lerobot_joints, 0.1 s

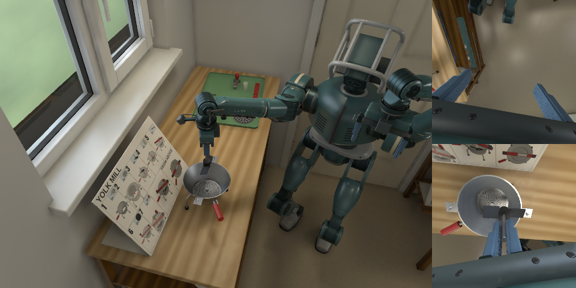R joints 114 -17 95 56 71 105 11, 556 -330 235, -1 -1 -100, -78 -62 2, 9. L joints 160 22 -129 76 -30 106 -141, 386 157 401, 0 0 -100, 0 100 0, 110. Torso joints 261. Base. Camera 1208 167 1054, -59 -41 -69, -57 82 0
{"right_j1.pos": 114.5, "right_j2.pos": -17.3, "right_j3.pos": 95.0, "right_j4.pos": 55.9, "right_j5.pos": 70.7, "right_j6.pos": 105.0, "right_j7.pos": 11.3, "right_grip.pos": 8, "left_j1.pos": 160.4, "left_j2.pos": 21.8, "left_j3.pos": -128.7, "left_j4.pos": 75.6, "left_j5.pos": -30.1, "left_j6.pos": 106.1, "left_j7.pos": -140.5, "left_grip.pos": 100, "t1.pos": 260.9, "forward.pos": 0.0, "left.pos": 0.0, "turn_left.pos": 0.0}

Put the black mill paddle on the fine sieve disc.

{"right_j1.pos": 110.5, "right_j2.pos": -16.7, "right_j3.pos": 96.5, "right_j4.pos": 51.0, "right_j5.pos": 73.7, "right_j6.pos": 101.8, "right_j7.pos": 16.8, "right_grip.pos": 0, "left_j1.pos": 160.4, "left_j2.pos": 21.8, "left_j3.pos": -128.6, "left_j4.pos": 75.6, "left_j5.pos": -30.0, "left_j6.pos": 106.1, "left_j7.pos": -140.5, "left_grip.pos": 100, "t1.pos": 260.9, "forward.pos": 0.0, "left.pos": 0.1, "turn_left.pos": 0.0}
